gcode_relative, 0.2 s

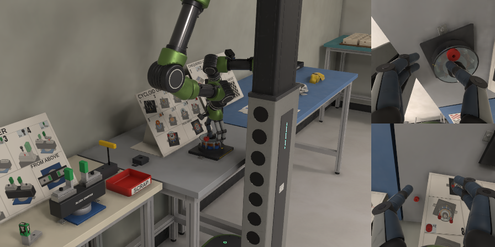R 289 -219 134, 1 0 -100, -26 97 0, 81, tips 0 -50 145, 12 49 147, -12 48 147. L 119 57 96, -2 -5 -100, 90 -43 1, 52, tips 0 34 145, 12 -35 147, -12 -35 147. Base. Camera -832 1705 856, 52 -78 -35, -83 -56 0

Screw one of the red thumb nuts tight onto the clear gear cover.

T1 G91 G1 X0.3 Y0.4 Z0.0 A0.0 B0.0 C0.0 S80.9
T2 G91 G1 X-1.2 Y-0.7 Z4.1 A2.2 B-0.9 C0.2 S63.2
T2 M100 (thumb) 0.0 2.1 -0.6
